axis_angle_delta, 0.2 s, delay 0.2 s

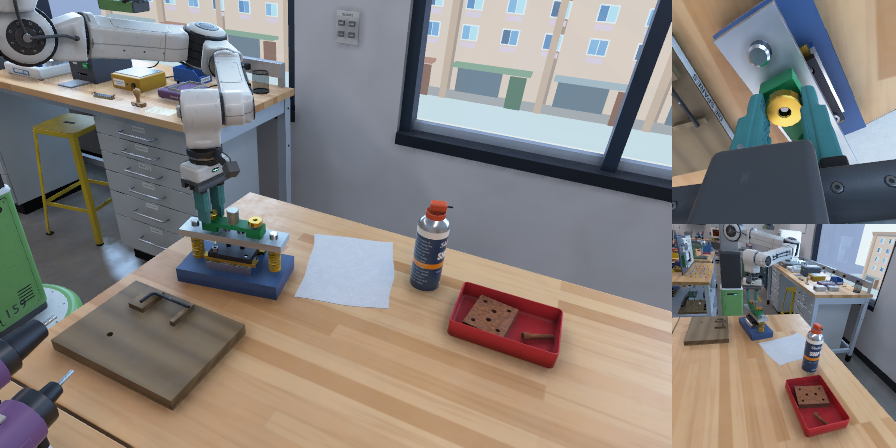R 714 35 152, 0 0 -100, 18 98 0, 29. Base. Camera 1278 -690 667, -31 80 -51, 92 38 4

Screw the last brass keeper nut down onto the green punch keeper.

position: -0.1 0.0 0.0; rotation: -0.02 0.00 1.00 4.5; gripper: 4.2
base: 0.0 0.0 0.0
